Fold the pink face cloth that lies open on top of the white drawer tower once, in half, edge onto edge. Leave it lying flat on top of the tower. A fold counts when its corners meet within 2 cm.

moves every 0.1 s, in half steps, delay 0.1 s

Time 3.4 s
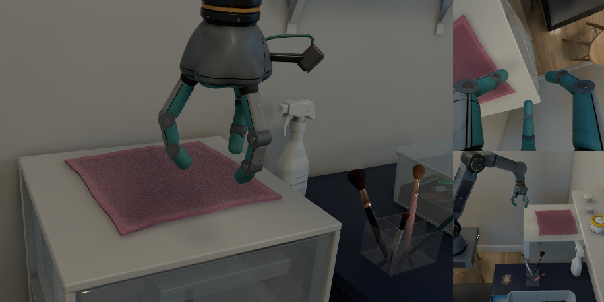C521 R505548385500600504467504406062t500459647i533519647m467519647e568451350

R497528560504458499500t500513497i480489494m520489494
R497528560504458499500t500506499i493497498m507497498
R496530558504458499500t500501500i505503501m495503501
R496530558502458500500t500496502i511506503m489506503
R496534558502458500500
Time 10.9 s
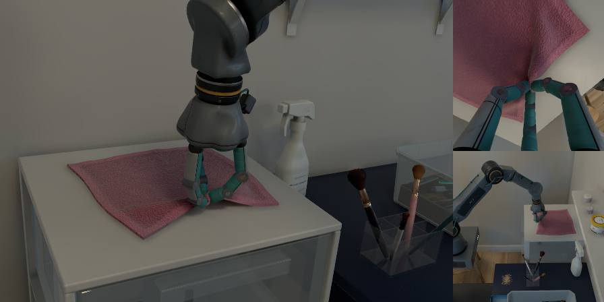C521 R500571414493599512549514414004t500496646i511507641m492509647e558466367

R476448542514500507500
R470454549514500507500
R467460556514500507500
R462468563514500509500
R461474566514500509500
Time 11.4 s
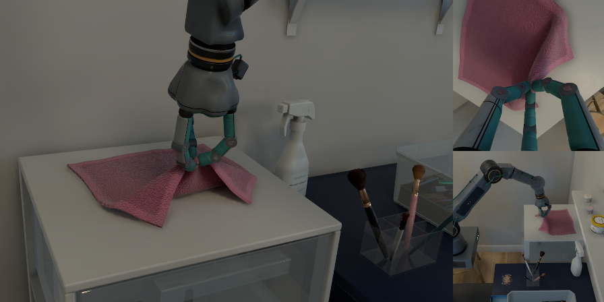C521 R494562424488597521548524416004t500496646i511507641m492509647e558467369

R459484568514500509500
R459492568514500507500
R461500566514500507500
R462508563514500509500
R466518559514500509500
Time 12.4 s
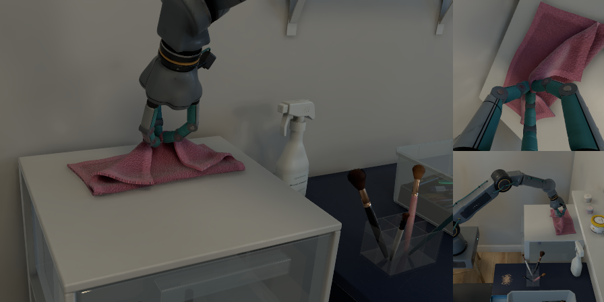C521 R479566448478590539545544422003t500496646i511507641m492509647e551483378

R496534509509500506500
R498518502
Rm534476467
hold
hold
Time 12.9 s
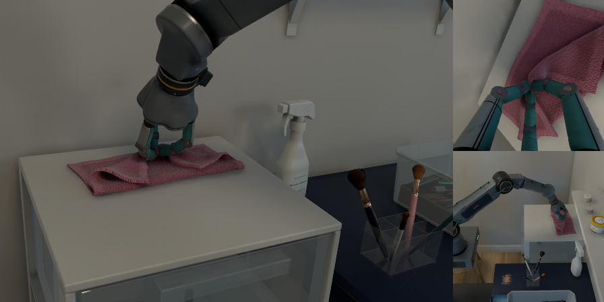C521 R478572450475587543543550425003t500496646i511507641m492509647e550484378

hold
Rt500525481i480488485m531478471
Rt500508492i491494496m515487487
Rt500486499i506503504m493499498
Rt500479500i511507505m485505500
Rt500480501i513509506m484507501
Rt500489501i508505503m489506502
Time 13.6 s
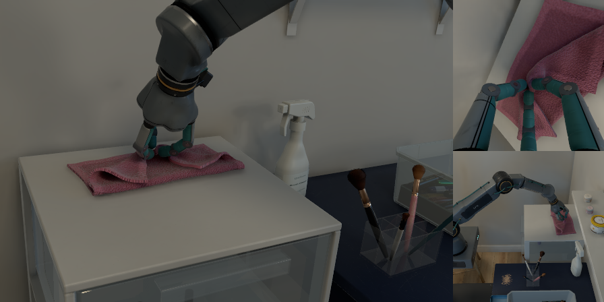C521 R478572450475587543543550425024t500479646i518510645m484509646e550484378

Rt500497501i503502501m496502501
Rt500501500
hold
Rm501500500
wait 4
R503490497
R507474492
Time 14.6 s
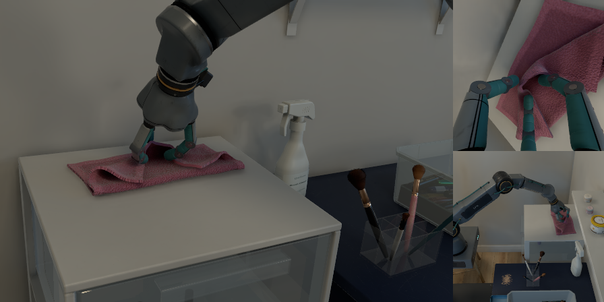C521 R478572450475587543543550425037t500474646i523513647m478513647e550484378

R513458483
R521448473
R538454467500508500500
R563472468500522500500
R586490471500536500500
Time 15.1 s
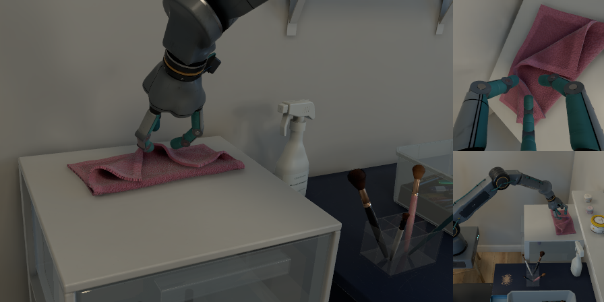C521 R483564445477587544540550423037t500474646i523513647m478513647e554475374

R599500475500544500500
R586502480500540500500
R557500488
hold
hold
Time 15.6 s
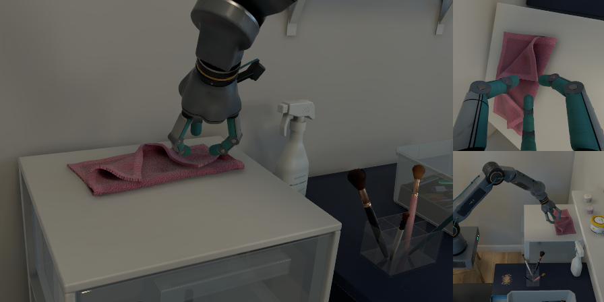C521 R498565442487586548522550416037t500474646i523513647m478513647e559468370

hold
hold
R498502500500506500500t500505500i495497500m505497500
R494510501500512500500
R495530505t500505500i495497500m505497500
R496544509t500504500i496497500m504498500
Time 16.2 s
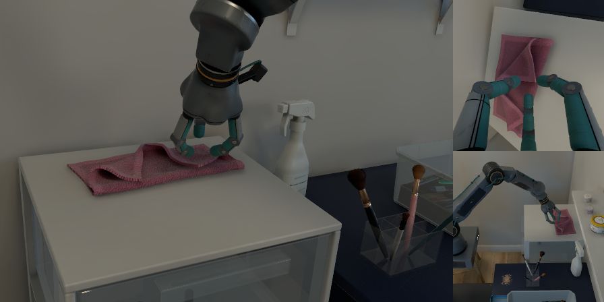C521 R497566442489587549518550415028t500478646i519511647m482511647e557470371

R501544524t500507497i490494495m510494495
R503530540500502500500t500502500i498499499m501499499
R503516554t500507497i490495495m510494495
R503508563t500497502i503502502m497502502
R502504567t500504499i495497498m505497498
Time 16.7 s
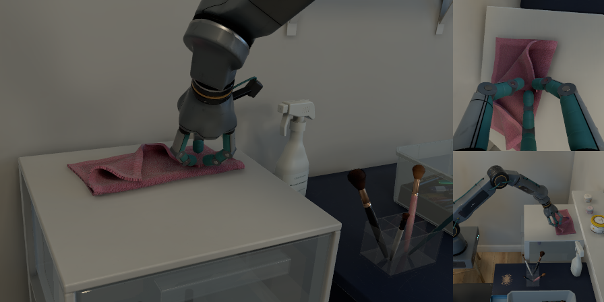C521 R497573448490587549517550415009t500486644i510506644m490506644e555477376

R503500569t500497502i505503503m494503503
R503498569t500498501i504502502
R503498569m495503502
R503498569
R503498569
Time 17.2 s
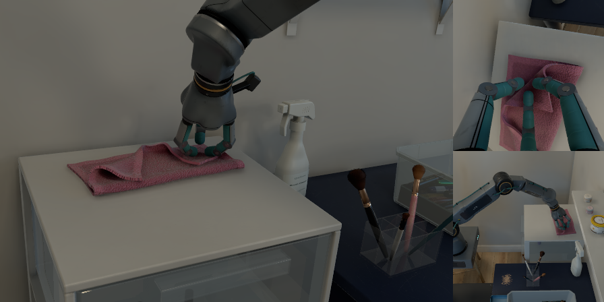C521 R497573462490587549517550415018t500483646i514509646m485508646e555485384

R504498569
R504494567
R504480556
R500464539
R495454507500494500500
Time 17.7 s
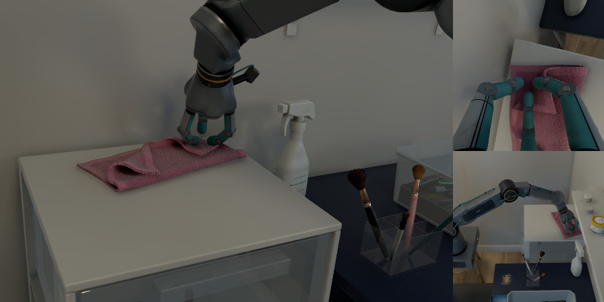C521 R497572476490587549517550415019t500482646i515509646m485509646e555494391

R486452474500488500500
R482452453502484500500
R477456440502480500500
R471468420500476500500
R463480402500470500500
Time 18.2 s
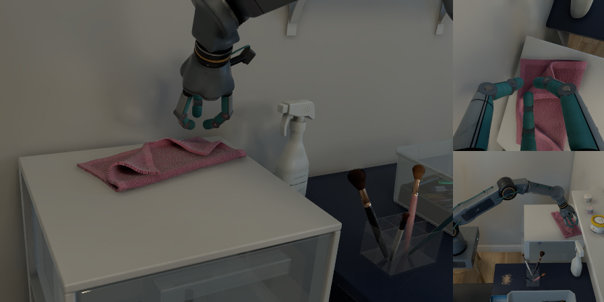C521 R494563470486587548525550417019t500482646i515509646m485509646e556484385

R460490388500466500500
R456496383500464500500
R456498381498462500500
R456500381498462500500
R456512379498462500500
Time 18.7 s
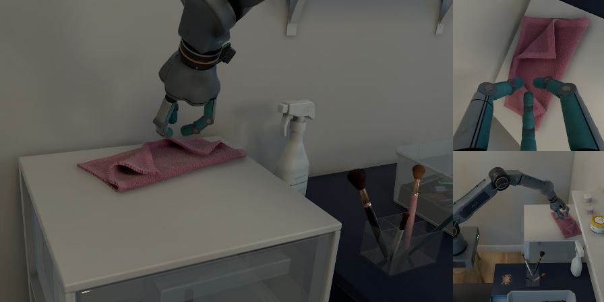C521 R485562447475587543544550425019t500482646i515509646m485509646e555473374

R457524386498466500500
R470524418500474500500
R484514454
hold
hold
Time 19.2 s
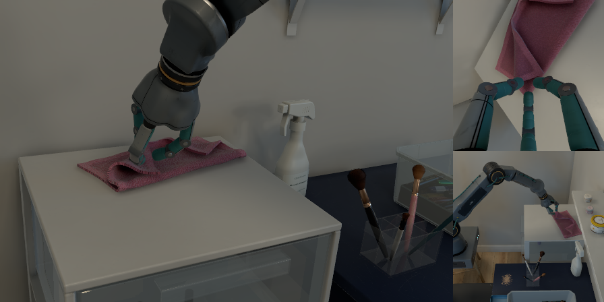C521 R477566430468587538557550435019t500482646i515509646m485509646e554471367

R502498500498500502500
hold
hold
R502498500500500500500
R501498504500502500500t500488500i511506500m489506500
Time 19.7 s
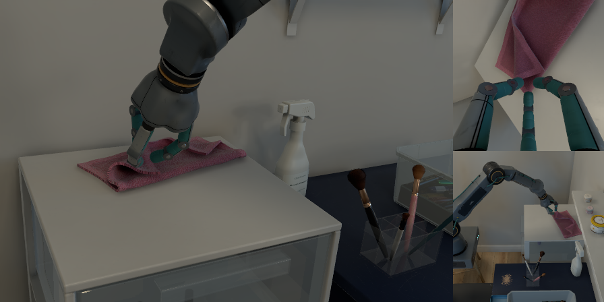C521 R477566429467587537557550435019t500482646i515509646m485509646e554471368

R497496513500504500500t500476500i521512500m479512500
R492494522500506500500t500477500i521512500m479512500
R489496527
R491500524
R492502520t500498500
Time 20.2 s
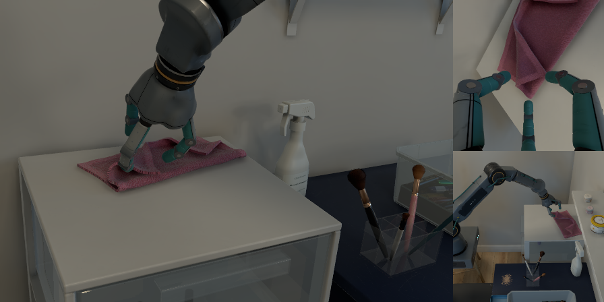C521 R476566433468587538555550433069t500457647i537521647m463521647e552473369

R495504515
R499508513
R501510512
R503510512
R504512509
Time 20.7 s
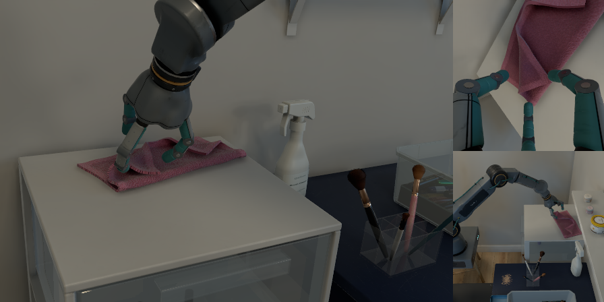C521 R475567436468587538555550433072t500456647i538522647m462522646e551476371

R504514509
R504514507
R501512506
R499510506
R496508509
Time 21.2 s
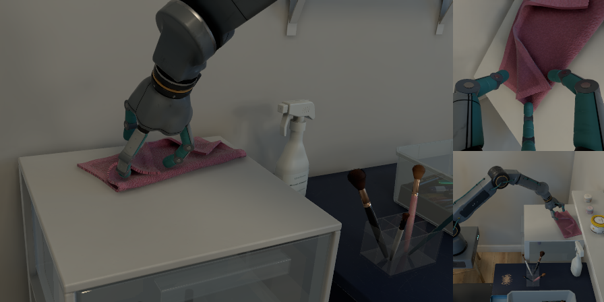C521 R475570437468587538555550433072t500456647i538522647m462522646e551478373

R495504513
R496502519
R501502524
R508500527
R516498527
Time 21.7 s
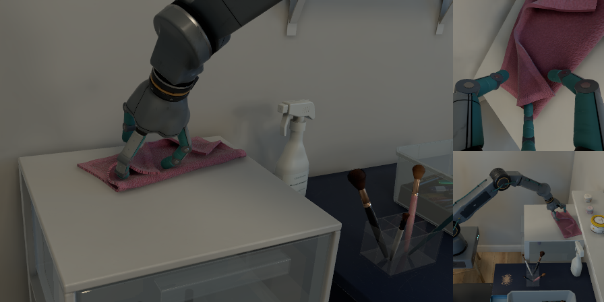C521 R474572441468587538555550433072t500456647i538522647m462522646e550481375

R523496524
R522496518
R517496511
hold
hold
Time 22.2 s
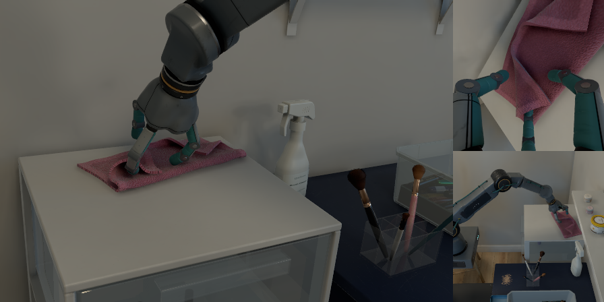C521 R477572445468587538555550433072t500456647i538522647m462522646e552481377

hold
hold
R501498496t500512500i490494500m510494500
R498500492
R498500492t500512500i490494500m510494500
R498500492t500512500i489494500m510494500
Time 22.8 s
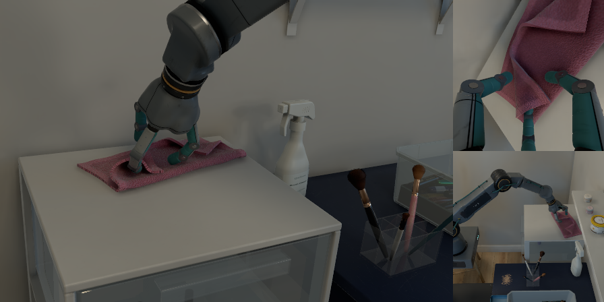C521 R477572444468587538555550433053t500467647i530517647m470517647e551481377

R499500494t500505500i491495500m509495500
R499500494t500506500i495497500m504498500
R499498494t500502499
R496498493t500508498i492496497m508496497
R497498495t500501500i499499500m501500500
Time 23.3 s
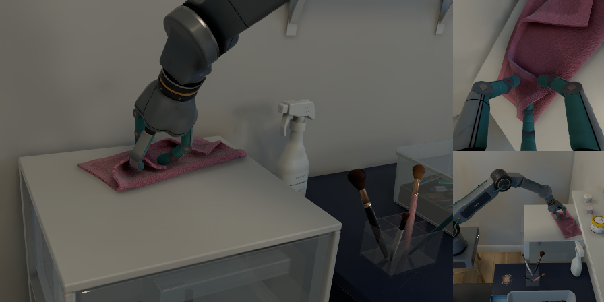C521 R476572443468587538555550433033t500477646i521512647m478513647e551481376

R495498495t500505498i493496497m507496497
R493498497t500497501i503501501m499501501
R491496496
R489494496502500502500i504502502
R485492497
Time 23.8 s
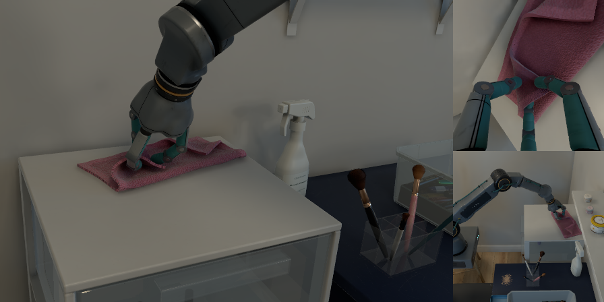C521 R474572442468587538555550433028t500477646i519511646m481511646e550481376

R481488498503500503500
R477486499503500503500
R471484500505500503500
R466484503505500503500
R460484506505500505500
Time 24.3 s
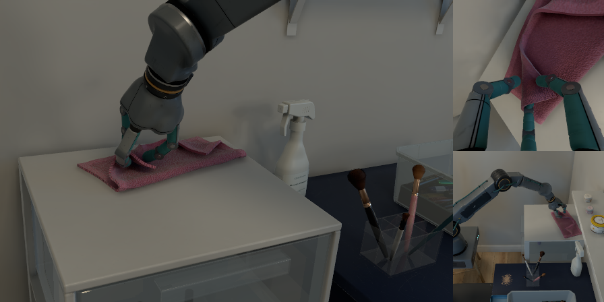C521 R470570442467585540554552434030t500477647i520511647m481512646e548483375

R457488509
R453492510505500505500
R451496510
R449496511505500503500
R449498511505500503500
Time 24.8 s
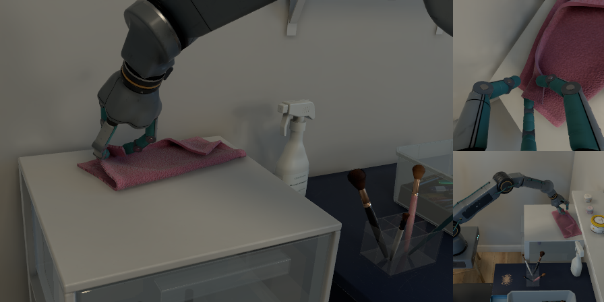C521 R460569444465583543553556436030t500477647i520511647m481512646e543492375

R453496512505500505500
R459490511
R470476511
R479460509
R499448506
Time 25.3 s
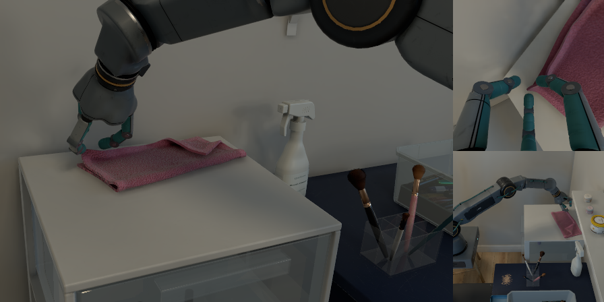C521 R451567447463581545552558437030t500477647i520511647m481512646e539501376

R519444502
R523456501
R516472501
hold
hold
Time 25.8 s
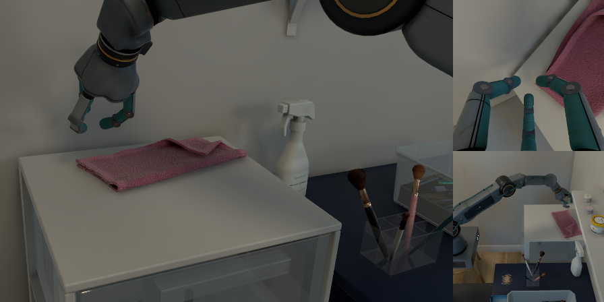C521 R453559447463581545552558437030t500477647i520511647m481512646e541496376

hold
R526496505500506500500t500504500i496498500m503498500
R549496510498514500500t500507497i490495495m508495496
R579496518498520498500t500503500i497499500m502498500
R599498524496522499500t500508497i489494495m510494496
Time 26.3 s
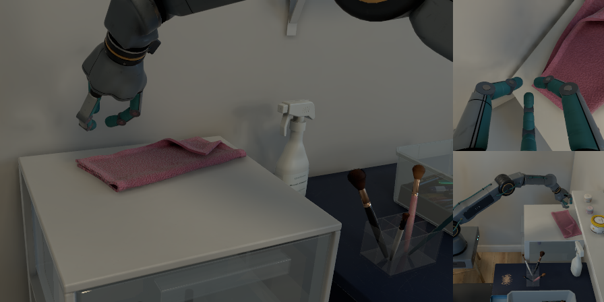C521 R459559449466582546548558434018t500482645i514508645m486509644e544491376

R612502525495524497500t500499501i503501502m498501502
R616506526495524497500t500506497i492495496m508495496
R618510526495524497500t500496502i506503503m495503503
R616514526495524497500
R614522527495524497500
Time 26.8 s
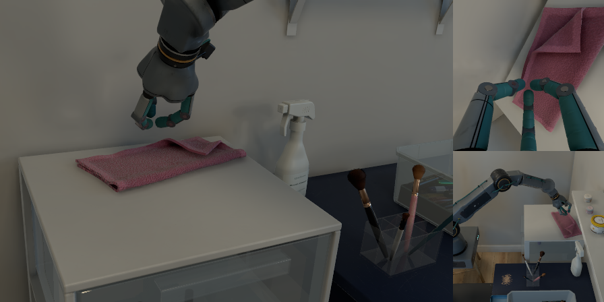C521 R482561454475583549537555425017t500482646i514508646m486508646e554478377

R610530526495522497500
R592532521495522497500
R571530517495522497500
R545520509
R524510505498510498500
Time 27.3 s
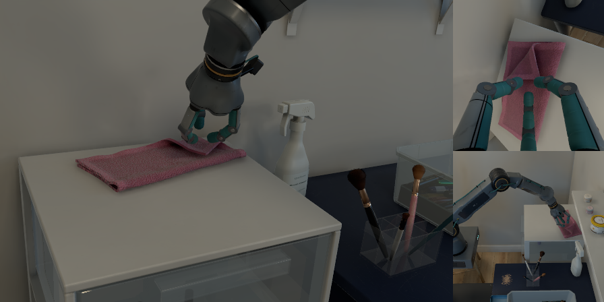C521 R499567459483585549526552419022t500481647i516509647m484509647e559475380

hold
hold
hold
hold
R500508498
R499520496
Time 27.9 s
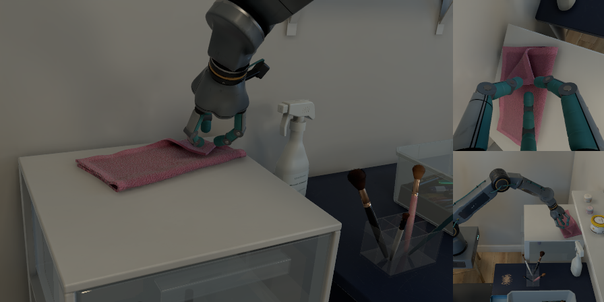C521 R500568459485586549525551418022t500481647i516509647m484510647e559476380

R499526496
R500524500
R500518502
R501512504
R500506508
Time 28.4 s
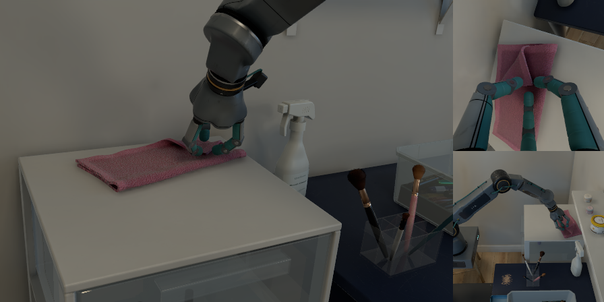C521 R500573459485586549525551418022t500481647i516509647m484510647e558478381

R498504511
R497502515
R496500519
R497500523
R495498526
